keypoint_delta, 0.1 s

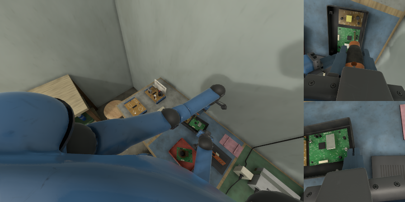R 401 777 236, 44 74 51, 76 0 -66, 2. L 358 651 358, 0 100 0, 69 0 72, 33. Base. Camera 1622, 0 83 56, 100 0 0

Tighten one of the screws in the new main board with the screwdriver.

R500500500503500497496500502 L501500501477501503524501497 B500500500
